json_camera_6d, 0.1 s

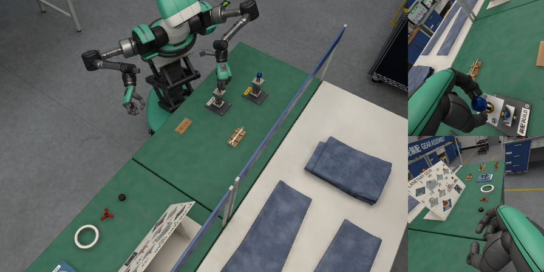R -308 -116 1625, 59 74 33, -60 67 -43, 7, tips 17 32 106, 18 63 108, 7 43 74, -10 40 66, -21 39 59. L 88 -283 1845, -3 54 84, -21 -83 52, 31, tips 15 -24 125, 24 -69 125, 6 -69 125, -10 -41 63, -21 -39 58. Base. Camera 1574, 2 -55 -84
{"right": {"position": [-0.308, -0.116, 1.625], "rotation": [0.538, -0.056, -0.841, -0.601, 0.674, -0.430], "gripper": 0.007, "thumb": [0.017, 0.032, 0.106], "index": [0.018, 0.063, 0.108], "middle": [0.007, 0.043, 0.074], "ring": [-0.010, 0.040, 0.066], "little": [-0.021, 0.039, 0.059]}, "left": {"position": [0.088, -0.283, 1.845], "rotation": [-0.978, 0.162, -0.135, -0.209, -0.827, 0.523], "gripper": 0.031, "thumb": [0.015, -0.024, 0.125], "index": [0.024, -0.069, 0.125], "middle": [0.006, -0.069, 0.125], "ring": [-0.010, -0.041, 0.063], "little": [-0.021, -0.039, 0.058]}, "base": [0.000, 0.000, 0.000]}

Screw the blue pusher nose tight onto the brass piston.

{"right": {"position": [-0.308, -0.116, 1.625], "rotation": [0.538, -0.056, -0.841, -0.602, 0.674, -0.429], "gripper": 0.007, "thumb": [0.017, 0.031, 0.106], "index": [0.017, 0.063, 0.108], "middle": [0.007, 0.043, 0.074], "ring": [-0.010, 0.040, 0.065], "little": [-0.021, 0.039, 0.059]}, "left": {"position": [0.088, -0.282, 1.845], "rotation": [-0.787, 0.511, -0.344, -0.616, -0.670, 0.415], "gripper": 0.031, "thumb": [0.015, -0.023, 0.125], "index": [0.023, -0.069, 0.125], "middle": [0.006, -0.069, 0.125], "ring": [-0.010, -0.041, 0.064], "little": [-0.021, -0.039, 0.060]}, "base": [0.000, 0.000, 0.000]}
